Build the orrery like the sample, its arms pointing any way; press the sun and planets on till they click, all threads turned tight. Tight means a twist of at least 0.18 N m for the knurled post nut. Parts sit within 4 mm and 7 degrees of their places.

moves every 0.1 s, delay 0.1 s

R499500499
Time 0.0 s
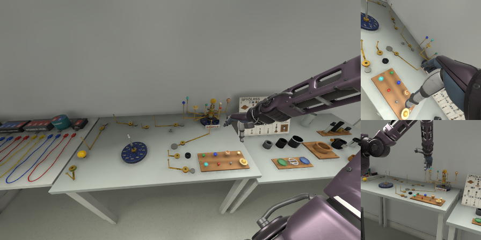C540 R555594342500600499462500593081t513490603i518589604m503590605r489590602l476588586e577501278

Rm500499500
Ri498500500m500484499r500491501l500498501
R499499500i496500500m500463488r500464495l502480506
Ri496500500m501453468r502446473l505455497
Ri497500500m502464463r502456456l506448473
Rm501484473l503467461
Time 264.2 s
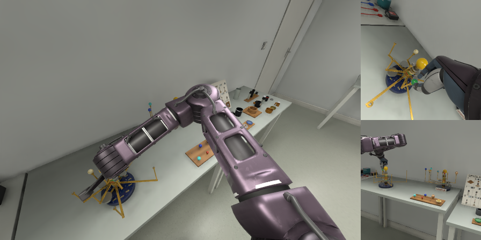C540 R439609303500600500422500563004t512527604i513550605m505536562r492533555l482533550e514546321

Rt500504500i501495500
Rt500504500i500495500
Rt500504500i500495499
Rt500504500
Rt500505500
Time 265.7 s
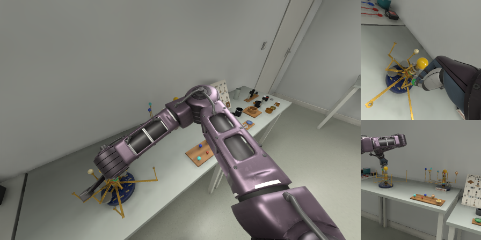C540 R439610303500600500422500563000t513533604i514542605m505536558r491534551l482534547e514547321

R500516498m500501499
R501517498l500500499
Ri500493497
R500517498499500498500
hold
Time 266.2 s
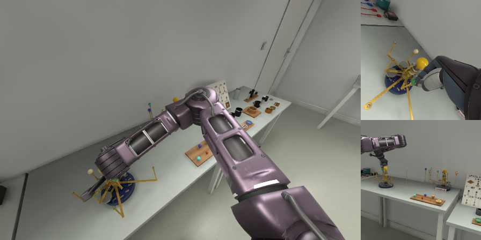C540 R438611303499600501422498563000t512533604i514542605m505537557r492535551l482534546e513548322

hold
R501504499t502506499i501496499e499496499
R503492500t501495500i499507501m500499502r500500501l500500501
R511482505t501482501i499520501m500499504r500498503l500500502
R522476512t500478500i498524500m500500505r500499503l501499504
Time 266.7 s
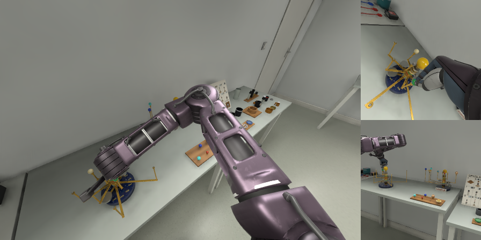C540 R440609303500600500422500563000t513532604i514545606m505537558r492535551l482534546e516544321

R536484519500499500500t500483500m500500502r500499504
R544495524m500500502r500500502
R548504527500499500500e559502503
R548509527500499500500e560504499
R547511527500498500500e558505494
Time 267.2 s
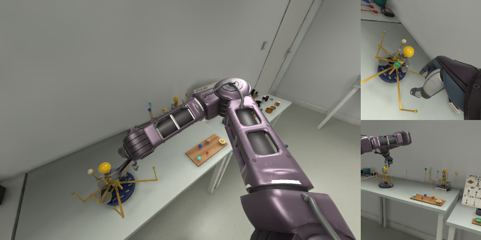C540 R456604313500600500422500562027t513512604i512567605m505536562r492534555l482533550e536543323

R547512526e556509490
R547512526
R547513527500499499500
R546514526
R546514527500499500500e544507479
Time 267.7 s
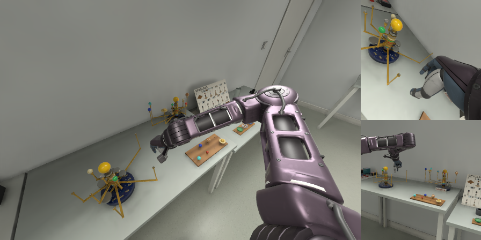C540 R482610328500600500420500560028t513511604i512567605m505536562r492534555l482533550e568548316

R547513527500499500500
R547513527500499500500
R546513526500499500500
R546514527500499500500e529513478
R546515527500498499500
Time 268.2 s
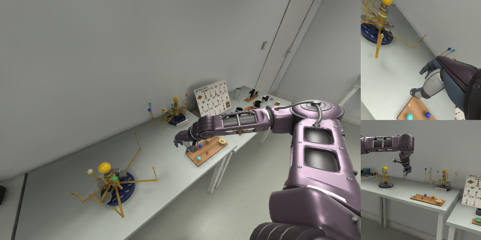C540 R505618341499600500419500559028t513511604i512567605m505536562r492534555l482533550e585552305

R546517526
R545519526
R543522525501499500500
R541527524501498500500
R537532522
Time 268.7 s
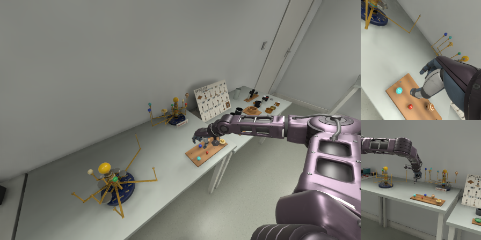C540 R527628354499600500418500557028t513511604i512567605m505536562r492534555l482533550e591558300

R528537517
R519539511
R510532505
R504522501
R500511499
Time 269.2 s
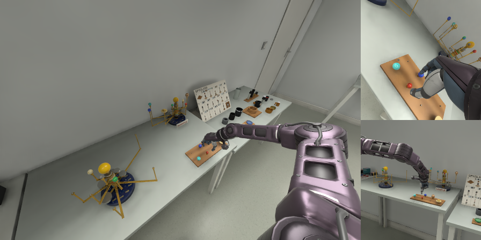C540 R539645361500600500417500556028t513511604i512567605m505536562r492534555l482533550e588565302

R499504499
hold
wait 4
R498499499
hold
hold
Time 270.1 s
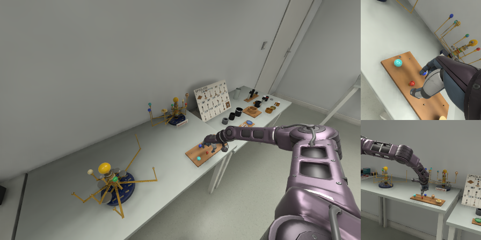C540 R538647361500600500417500556028t513511604i512567605m505536562r492534555l482533550e587566303

R499499499
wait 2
R499505499t500506500i500495500
R500511499
R500515499i501495500
R499514499t500504500i501494500
R499511499t500504500i500494500
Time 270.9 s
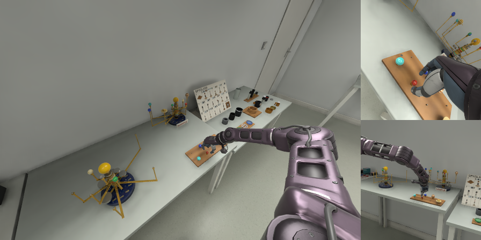C540 R539651361500600500417500556020t513517605i513562605m505536562r492534555l482533550e586569304

R499507499t500504500i500495500
Rt500504500i500494500
Rt500504500i500494500
Rt500504500i500494500
Rt500505500i501494500
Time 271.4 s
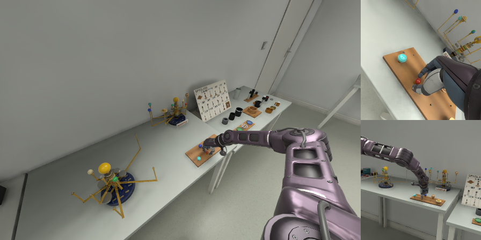C540 R539654361500600500417500556010t513522605i513553606m505536562r492534555l482533550e585570304

Rt500505500i501494500
Rt499505500i500496500
Rt500504499i500495498m500500499
Rt501505498i501493497m500500498r500500498l500500498
Rm500500497
